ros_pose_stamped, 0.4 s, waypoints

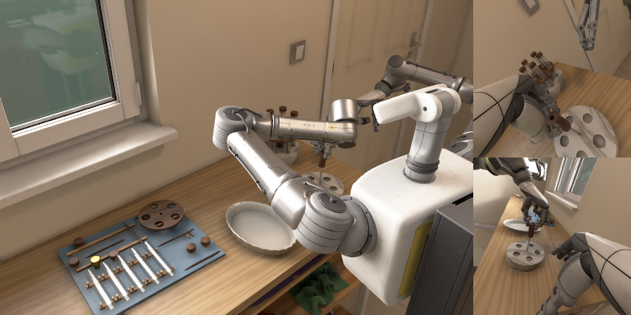R 559 -367 1025, -24 28 -93, 35 92 18, 104, tips 9 -10 133, 25 112 135, 6 113 135, -11 113 131. L 508 -137 1019, 1 1 -100, -98 18 -1, 16, tips 16 -32 134, 26 -64 135, 6 -64 135, -11 -46 60. Base. Camera -424 741 1799, 73 -42 -54, -51 -86 -1
right_pose: {position: {x: 0.5593, y: -0.3671, z: 1.0250}, orientation: {x: -0.162, y: -0.969, z: -0.119, w: 0.146}}
right_gripper: {position: 0.1037}
right_thumb: {thumb_x: 0.0088, thumb_y: -0.0100, thumb_z: 0.1331}
right_index: {index_x: 0.0249, index_y: 0.1123, index_z: 0.1349}
right_middle: {middle_x: 0.0065, middle_y: 0.1127, middle_z: 0.1353}
right_ring: {ring_x: -0.0113, ring_y: 0.1131, ring_z: 0.1313}
left_pose: {position: {x: 0.5083, y: -0.1372, z: 1.0192}, orientation: {x: -0.642, y: 0.767, z: -0.001, w: 0.006}}
left_gripper: {position: 0.0157}
left_thumb: {thumb_x: 0.0156, thumb_y: -0.0324, thumb_z: 0.1342}
left_index: {index_x: 0.0260, index_y: -0.0644, index_z: 0.1352}
left_middle: {middle_x: 0.0064, middle_y: -0.0643, middle_z: 0.1350}
left_ring: {ring_x: -0.0108, ring_y: -0.0462, ring_z: 0.0600}
base: {forward: 0.0000, left: 0.0000, turn_left: 0.000}

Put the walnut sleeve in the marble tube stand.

right_pose: {position: {x: 0.5593, y: -0.3672, z: 1.0249}, orientation: {x: -0.162, y: -0.969, z: -0.119, w: 0.146}}
right_thumb: {thumb_x: 0.0088, thumb_y: -0.0099, thumb_z: 0.1331}
right_index: {index_x: 0.0249, index_y: 0.1122, index_z: 0.1349}
right_middle: {middle_x: 0.0065, middle_y: 0.1127, middle_z: 0.1354}
right_ring: {ring_x: -0.0114, ring_y: 0.1130, ring_z: 0.1314}
left_pose: {position: {x: 0.5080, y: -0.1369, z: 0.9901}, orientation: {x: -0.642, y: 0.767, z: -0.001, w: 0.006}}
left_gripper: {position: 0.0006}
left_thumb: {thumb_x: 0.0157, thumb_y: -0.0439, thumb_z: 0.1310}
left_index: {index_x: 0.0248, index_y: -0.0585, index_z: 0.1332}
left_middle: {middle_x: 0.0062, middle_y: -0.0593, middle_z: 0.1330}
left_ring: {ring_x: -0.0108, ring_y: -0.0453, ring_z: 0.0606}
base: {forward: -0.0001, left: 0.0000, turn_left: 0.000}
